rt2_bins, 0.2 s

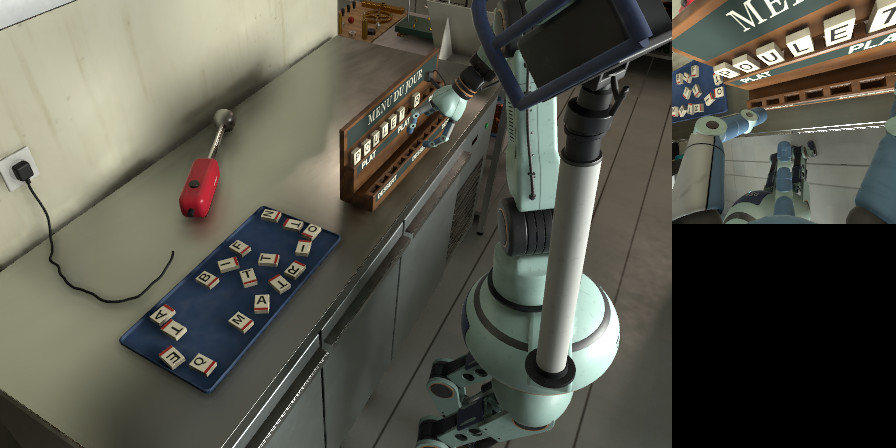R 260 -360 177, 58 15 -80, -67 -48 -57, 101, tips 0 -31 147, 98 57 127, -28 16 147. Base. Camera 97 905 971, 22 -71 -66, -96 -29 -1

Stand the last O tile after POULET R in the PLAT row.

0 142 171 130 136 160 123 74 128 128 128 128 128 128 128 128 128 128 128 128
